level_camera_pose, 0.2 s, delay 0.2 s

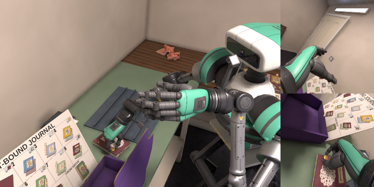R -71 933 912, 0 100 0, -80 0 -59, 9, tips 14 30 124, 16 62 125, 6 45 63, -10 43 56, -22 42 51. L 51 370 563, -89 11 44, 45 22 86, 96, tips 15 12 123, 21 -106 124, 4 -106 125, -13 -107 122, -28 -104 102. Base. Camera 979, 3 56 83, 100 -6 0
R482733478500600500420500441009t500500500i500500500m500500500r500500500l500500500 L513592391411511544545522586096t500500500i500500500m500500500r500500500l500500500 B500500500

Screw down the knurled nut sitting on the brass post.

R482733479499600501474500404015t501496500i499505500m500499506r500498505l501497505
